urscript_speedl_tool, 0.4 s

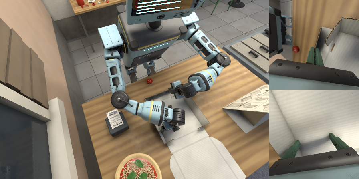R 194 821 198, 1 100 -1, 93 0 36, 100. L 228 772 461, -22 82 53, 31 57 -76, 4. Base. Camera 835, -4 86 52, 100 4 0

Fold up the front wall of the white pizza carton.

speedl(in_tool([0.000, 0.000, 0.000, 0.00, 0.00, 0.00]), a=5) # right
rq_move(23) # right
speedl(in_tool([0.000, -0.006, -0.050, -0.07, -0.01, 0.00]), a=5) # left
rq_move(255) # left
set_base([0.000, 0.000, 0.000])
